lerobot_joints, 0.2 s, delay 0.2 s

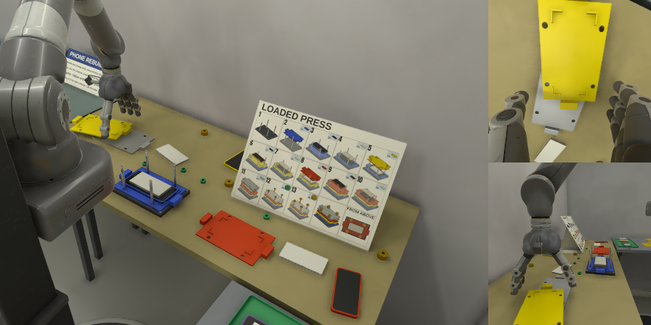R joints -33 58 -5 83 -5 46 4, 605 315 61, 0 0 -100, 98 17 0, 152, tips 0 -89 177, 30 87 179, 0 86 179, -30 87 179. Torso joints 856. Base. Camera -333 -577 794, 75 31 -58, 43 -90 7
{"j1.pos": -33.4, "j2.pos": 57.7, "j3.pos": -5.0, "j4.pos": 82.9, "j5.pos": -5.2, "j6.pos": 45.8, "j7.pos": 3.5, "grip.pos": 100, "thumb_x.pos": 0.0, "thumb_y.pos": -89.4, "thumb_z.pos": 176.9, "index_x.pos": 30.3, "index_y.pos": 87.5, "index_z.pos": 178.6, "middle_x.pos": 0.0, "middle_y.pos": 86.5, "middle_z.pos": 178.7, "ring_x.pos": -30.3, "ring_y.pos": 87.4, "ring_z.pos": 178.8, "t1.pos": 855.7, "forward.pos": 0.0, "left.pos": 0.0, "turn_left.pos": 0.0}

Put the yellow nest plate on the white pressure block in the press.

{"j1.pos": -34.8, "j2.pos": 56.6, "j3.pos": -5.3, "j4.pos": 82.2, "j5.pos": -5.8, "j6.pos": 48.0, "j7.pos": 4.3, "grip.pos": 87, "thumb_x.pos": 0.0, "thumb_y.pos": -80.6, "thumb_z.pos": 176.0, "index_x.pos": 30.3, "index_y.pos": 77.1, "index_z.pos": 178.1, "middle_x.pos": 0.0, "middle_y.pos": 76.7, "middle_z.pos": 177.7, "ring_x.pos": -30.3, "ring_y.pos": 77.1, "ring_z.pos": 178.2, "t1.pos": 855.7, "forward.pos": -0.1, "left.pos": 0.0, "turn_left.pos": 0.0}
